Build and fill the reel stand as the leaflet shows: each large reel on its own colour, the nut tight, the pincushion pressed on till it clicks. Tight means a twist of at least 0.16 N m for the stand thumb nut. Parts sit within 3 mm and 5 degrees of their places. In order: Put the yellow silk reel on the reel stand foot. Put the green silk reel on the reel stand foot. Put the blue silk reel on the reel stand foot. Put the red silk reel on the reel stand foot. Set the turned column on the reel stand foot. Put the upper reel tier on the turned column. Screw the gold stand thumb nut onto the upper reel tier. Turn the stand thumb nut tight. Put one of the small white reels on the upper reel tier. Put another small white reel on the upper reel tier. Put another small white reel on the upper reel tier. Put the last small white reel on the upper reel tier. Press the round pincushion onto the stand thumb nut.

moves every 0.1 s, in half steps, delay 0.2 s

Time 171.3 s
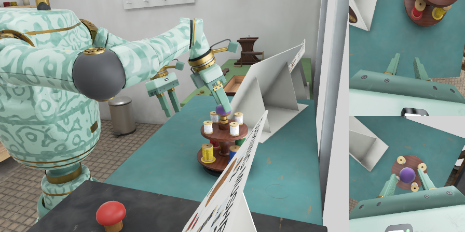C522 R527569436537593507517500401057e463526375 L491588473528594480441500419037e476557554

R435478454
R436488456
R448492464
R462496474
R480500487
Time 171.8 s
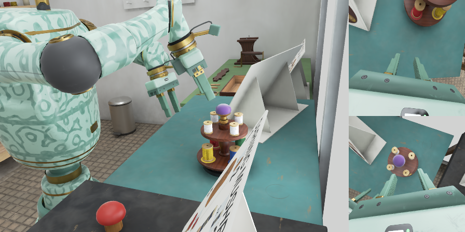C522 R516559428538592507517500401057e455520363 L491588473528594480441500419037e476557554

R492500495
hold
hold
hold
hold
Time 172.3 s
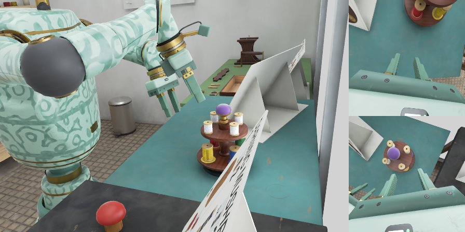C522 R509558423537593507517500401057e451519359 L491588473528594480441500419037e476557554

hold
hold
hold
hold
hold
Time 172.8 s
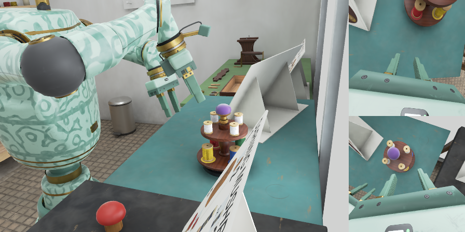C522 R509558423537593507517500401057e451519359 L491588473528594480441500419037e476557554

done
